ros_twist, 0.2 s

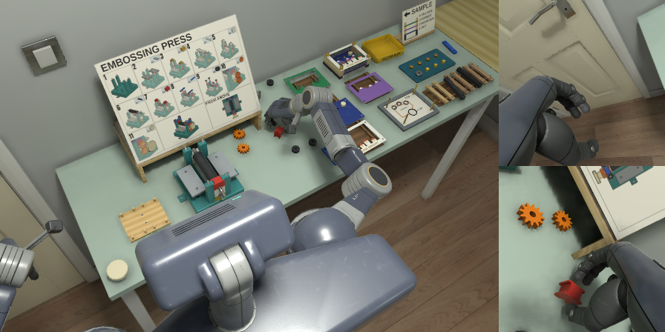R 605 -484 37, 8 -14 -99, 88 48 0, 33, tips 15 23 124, 23 70 125, 6 71 125, -10 40 66, -21 39 59. L 432 309 201, 0 0 -100, -94 -35 0, 37, tips 15 -20 124, 24 -72 125, 6 -73 125, -10 -40 66, -21 -39 59. Base. Camera -157 84 1124, 51 -30 -81, -51 -86 0

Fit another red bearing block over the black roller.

right_twist: {linear: {x: -0.002, y: 0.001, z: -0.041}, angular: {x: 0.00, y: 0.00, z: -0.02}}
right_gripper: {position: 0.033}
right_thumb: {thumb_x: 0.000, thumb_y: 0.000, thumb_z: 0.000}
right_index: {index_x: 0.000, index_y: 0.000, index_z: 0.000}
right_middle: {middle_x: 0.000, middle_y: 0.000, middle_z: 0.000}
right_ring: {ring_x: 0.000, ring_y: 0.000, ring_z: 0.000}
right_little: {little_x: 0.000, little_y: 0.000, little_z: 0.000}
left_twist: {linear: {x: 0.000, y: 0.000, z: 0.000}, angular: {x: 0.00, y: 0.00, z: 0.00}}
left_gripper: {position: 0.037}
left_thumb: {thumb_x: 0.000, thumb_y: 0.000, thumb_z: 0.000}
left_index: {index_x: 0.000, index_y: 0.000, index_z: 0.000}
left_middle: {middle_x: 0.000, middle_y: 0.000, middle_z: 0.000}
left_ring: {ring_x: 0.000, ring_y: 0.000, ring_z: 0.000}
left_little: {little_x: 0.000, little_y: 0.000, little_z: 0.000}
cmd_vel: {linear: {x: 0.000, y: 0.000}, angular: {z: 0.00}}
